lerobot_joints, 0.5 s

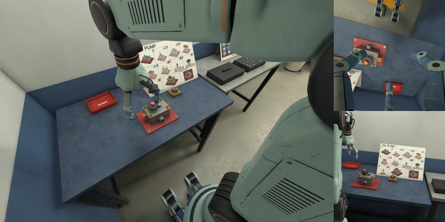R joints -15 -8 99 -3 79 -59, 353 87 244, 0 1 -100, 27 96 0, 105, tips 0 -64 147, 51 30 147, -51 30 147. Torso joints 157. Camera 46 168 554, 55 -36 -76, -55 -84 0
{"j1.pos": -15.1, "j2.pos": -8.4, "j3.pos": 98.7, "j4.pos": -2.6, "j5.pos": 78.9, "j6.pos": -59.2, "grip.pos": 74, "thumb_x.pos": 0.0, "thumb_y.pos": -63.7, "thumb_z.pos": 146.5, "index_x.pos": 51.1, "index_y.pos": 29.8, "index_z.pos": 146.6, "middle_x.pos": -51.1, "middle_y.pos": 29.8, "middle_z.pos": 146.6, "t1.pos": 157.0}

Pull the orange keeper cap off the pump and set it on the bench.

{"j1.pos": -6.4, "j2.pos": -2.9, "j3.pos": 96.7, "j4.pos": -0.8, "j5.pos": 75.0, "j6.pos": -50.6, "grip.pos": 47, "thumb_x.pos": 0.0, "thumb_y.pos": -47.8, "thumb_z.pos": 146.5, "index_x.pos": 31.8, "index_y.pos": 18.3, "index_z.pos": 146.6, "middle_x.pos": -31.8, "middle_y.pos": 18.3, "middle_z.pos": 146.6, "t1.pos": 157.0}
